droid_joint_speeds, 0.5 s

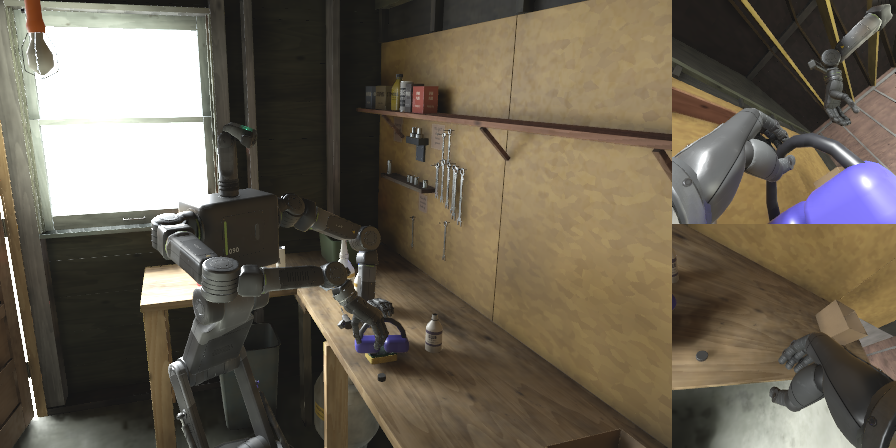R joints 81 6 -92 78 -124 57 -134, 522 117 208, 0 0 -100, 82 57 0, 38, tips 15 20 124, 21 74 125, 4 73 125, -12 74 122, -27 75 109. L joints 40 62 -116 81 -105 -103 163, 368 340 147, 93 -36 -7, -3 12 -99, 15, tips 15 -32 124, 21 -61 125, 4 -63 125, -13 -62 122, -28 -60 109. Torso joints 382. Camera 1466 -856 904, -72 65 -25, 67 74 0

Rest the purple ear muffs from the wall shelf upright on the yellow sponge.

[0.00, 0.00, 0.00, 0.00, 0.00, 0.00, 0.00, 0.60, 0.000, 0.000, 0.000, 0.000, 0.000, 0.000, 0.000, 0.000, 0.000, 0.000, 0.000, 0.000, 0.000, 0.000, 0.000, 0.01, 0.36, -0.05, 0.55, 0.02, 0.23, -0.25, 0.53, 0.000, 0.019, 0.000, 0.000, -0.019, 0.000, 0.000, -0.017, 0.000, 0.000, -0.020, -0.002, 0.000, -0.024, 0.000, 0.000]
